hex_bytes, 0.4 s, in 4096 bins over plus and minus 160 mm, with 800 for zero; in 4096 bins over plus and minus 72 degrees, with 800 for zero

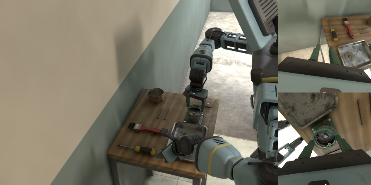R 245 962 1202, 0 100 0, -82 0 58, 75. L 35 874 800, -51 71 49, 69 0 72, 30. Base. Camera 1053, -4 57 82, 100 7 0

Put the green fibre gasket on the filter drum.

7E983686F7FD81F7EE538800800800800800800BA8800800800
